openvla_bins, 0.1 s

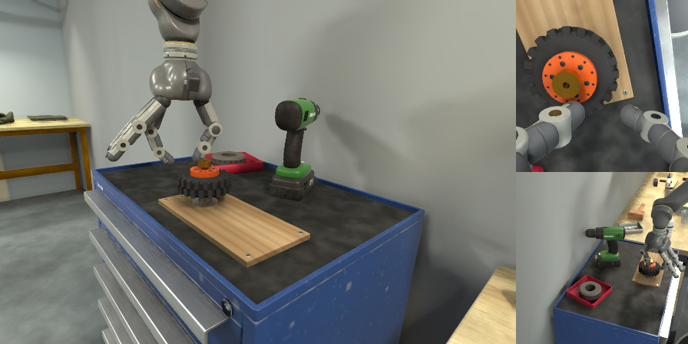R -148 -36 596, -3 96 27, -92 7 -38, 35, tips 0 -29 175, 30 125 157, 0 29 178, -30 125 157. Base. Camera 240, 4 -96 -27

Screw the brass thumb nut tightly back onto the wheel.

135 129 124 128 121 125 61 128 128 128 128 128 128 128 128 128 128 128 128 128 128 128
